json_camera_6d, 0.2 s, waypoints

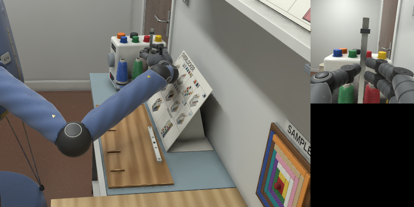R -19 -244 1964, -29 -48 83, 95 -7 30, 5, tips 0 -14 176, 15 14 178, -15 14 177. Base. Camera 905, 8 -89 -45
{"arm": {"position": [-0.019, -0.244, 1.964], "rotation": [0.086, -0.877, -0.473, 0.953, -0.066, 0.296], "gripper": 0.005, "thumb": [0.000, -0.014, 0.176], "index": [0.015, 0.014, 0.178], "middle": [-0.015, 0.014, 0.177]}, "base": [0.000, 0.000, 0.000]}

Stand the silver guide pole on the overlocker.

{"arm": {"position": [-0.020, -0.242, 1.966], "rotation": [0.086, -0.877, -0.473, 0.953, -0.066, 0.296], "gripper": 0.000, "thumb": [0.000, 0.014, 0.161], "index": [0.015, -0.011, 0.166], "middle": [-0.015, -0.009, 0.166]}, "base": [0.000, 0.000, 0.000]}
